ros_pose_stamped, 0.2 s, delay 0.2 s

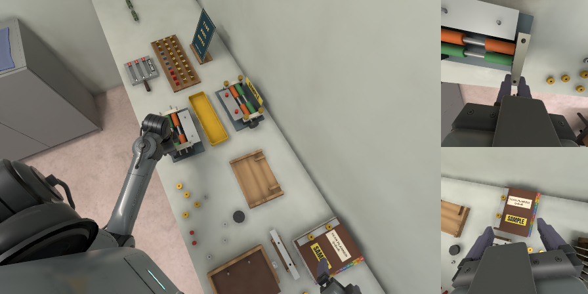R 330 -300 202, 57 0 -82, 0 -100 0, 94. L 295 384 100, 0 0 -100, -44 -90 0, 17. Base. Head 42 69. Camera 202 37 902, 27 24 -93, 66 -75 0
right_pose: {position: {x: 0.3303, y: -0.2999, z: 0.2017}, orientation: {x: 0.954, y: 0.000, z: 0.300, w: 0.001}}
right_gripper: {position: 0.0940}
left_pose: {position: {x: 0.2949, y: 0.3840, z: 0.1002}, orientation: {x: 0.975, y: -0.224, z: 0.001, w: 0.001}}
left_gripper: {position: 0.0172}
base: {forward: 0.0000, left: 0.0000, turn_left: 0.000}
head: {pan: 0.725, tilt: 1.200}

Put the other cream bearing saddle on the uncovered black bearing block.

left_pose: {position: {x: 0.2946, y: 0.3840, z: 0.0761}, orientation: {x: 0.975, y: -0.224, z: 0.001, w: 0.002}}
left_gripper: {position: 0.0002}
